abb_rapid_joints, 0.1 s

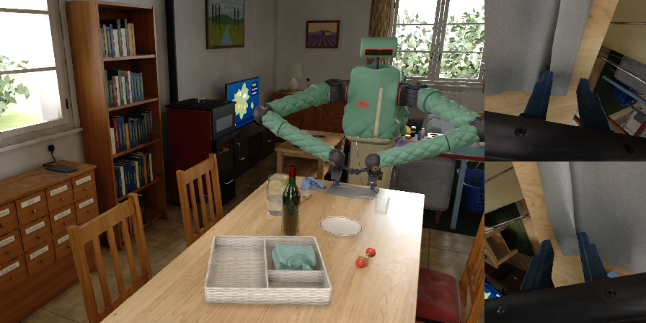R joints 80 37 -108 112 107 -83 -22, 525 -88 43, -59 -3 -81, 81 4 -59, 30. L joints 81 39 -110 113 109 -78 -19, 516 97 43, -59 -3 -81, -81 -4 59, 30. Torso joints 702. Base. Camera 2655 320 811, -87 -40 -30, -42 91 0
T_ROB_R: MoveAbsJ [79.5,36.6,-107.6,111.6,107.4,-82.7,-21.8], vmax, fine, tool0;
T_ROB_R: g_MoveTo 29.9;
T_ROB_L: MoveAbsJ [81.0,38.6,-109.8,113.4,108.6,-78.4,-18.5], vmax, fine, tool0;
T_ROB_L: g_MoveTo 29.9;
Set_torso [702.1];
Set_base [0.0,0.0,0.0];

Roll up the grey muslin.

T_ROB_R: MoveAbsJ [80.9,37.8,-108.4,116.2,100.4,-79.2,-17.7], vmax, fine, tool0;
T_ROB_L: MoveAbsJ [82.7,39.5,-110.9,117.8,101.3,-75.1,-13.8], vmax, fine, tool0;
